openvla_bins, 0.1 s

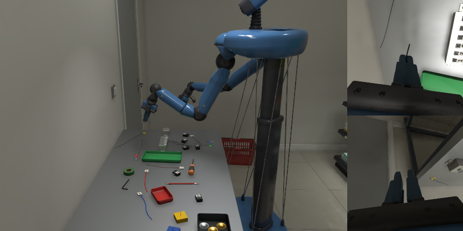R 28 -50 2496, -54 84 6, 36 29 -89, 13. L -187 26 2024, -32 87 37, 90 40 -15, 2. Base. Camera 853, -2 -95 -32

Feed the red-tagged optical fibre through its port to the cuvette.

128 128 128 128 128 128 34 128 122 110 124 132 138 12 128 128 128
